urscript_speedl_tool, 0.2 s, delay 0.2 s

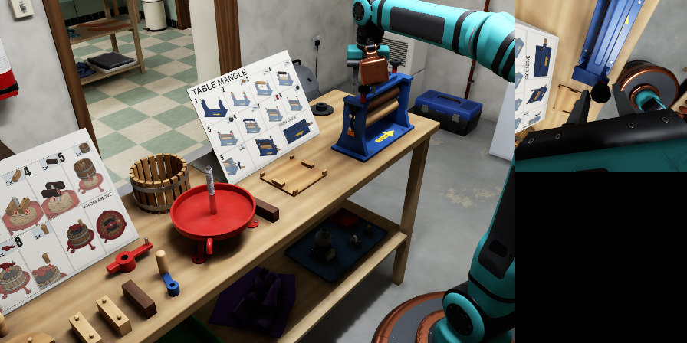R 284 537 1230, -1 100 1, 99 1 -15, 41. Base. Camera 765, -2 55 84, 100 4 0

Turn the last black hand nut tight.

speedl(in_tool([0.001, 0.000, -0.003, 0.00, 0.00, 0.00]), a=5)
rq_move(254)
set_base([0.000, 0.000, 0.00])
